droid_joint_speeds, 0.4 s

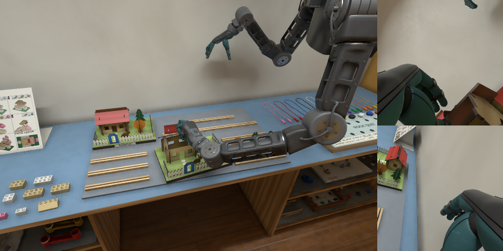R joints 12 19 -22 132 7 -101 30, 459 -160 356, 0 0 -100, 100 0 0, 96, tips 15 -12 123, 21 106 124, 4 106 125, -13 107 122. L joints -2 22 1 71 128 -51 -128, 537 280 151, 69 -41 -60, -34 54 -77, 19, tips 16 -30 124, 24 -65 125, 6 -64 125, -10 -40 67. Torso joints 603. Base. Camera 310 996 705, 21 -80 -57, -97 -26 0

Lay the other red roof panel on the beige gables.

[0.00, 0.00, 0.00, 0.00, 0.00, 0.00, 0.00, 0.00, 0.000, 0.000, 0.000, 0.000, 0.000, 0.000, 0.000, 0.000, 0.000, 0.000, 0.000, 0.000, -0.23, 0.46, -0.38, 0.77, -0.49, 0.67, 0.91, 0.79, -0.003, 0.002, 0.000, 0.000, 0.000, 0.000, 0.000, 0.000, 0.000, 0.000, 0.000, 0.000, 0.000, 0.000, 0.000, 0.000]
